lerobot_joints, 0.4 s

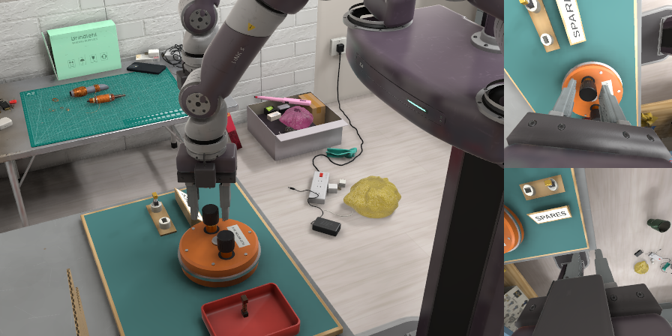R joints 12 30 31 105 0 15 -13, 391 -262 152, -1 0 -100, 1 -100 0, 26. L joints -32 51 29 66 0 33 97, 459 -55 101, 1 0 -100, -91 42 0, 42. Torso joints 818. Base. Camera 717 758 755, -32 -77 -56, -92 39 -1
{"right_j1.pos": 12.3, "right_j2.pos": 29.5, "right_j3.pos": 30.7, "right_j4.pos": 104.5, "right_j5.pos": -0.3, "right_j6.pos": 15.5, "right_j7.pos": -12.8, "right_grip.pos": 27, "left_j1.pos": -31.6, "left_j2.pos": 51.5, "left_j3.pos": 28.8, "left_j4.pos": 66.3, "left_j5.pos": -0.4, "left_j6.pos": 33.0, "left_j7.pos": 97.1, "left_grip.pos": 45, "t1.pos": 817.8, "forward.pos": 0.0, "left.pos": 0.0, "turn_left.pos": 0.0}

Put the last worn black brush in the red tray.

{"right_j1.pos": 12.4, "right_j2.pos": 29.5, "right_j3.pos": 30.7, "right_j4.pos": 104.5, "right_j5.pos": -0.3, "right_j6.pos": 15.5, "right_j7.pos": -12.8, "right_grip.pos": 27, "left_j1.pos": -31.5, "left_j2.pos": 51.6, "left_j3.pos": 28.8, "left_j4.pos": 66.3, "left_j5.pos": 0.0, "left_j6.pos": 33.0, "left_j7.pos": 44.3, "left_grip.pos": 45, "t1.pos": 817.8, "forward.pos": 0.0, "left.pos": 0.0, "turn_left.pos": 0.0}
